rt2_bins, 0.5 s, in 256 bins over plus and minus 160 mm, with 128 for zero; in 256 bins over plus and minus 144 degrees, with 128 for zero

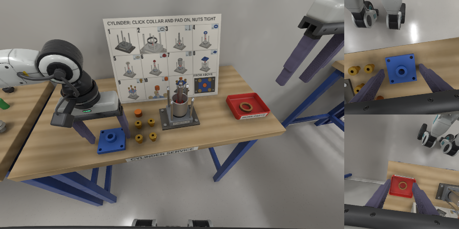R 463 -322 198, 0 0 -100, -19 98 0, 62. L 380 202 30, 0 0 -100, -19 98 1, 100. Base. Head 0 50. Camera 147 1 424, 64 1 -77, 1 -100 0

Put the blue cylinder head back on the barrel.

0 128 128 128 128 128 128 131 128 128 117 128 128 128 56 128 128 128 128 128
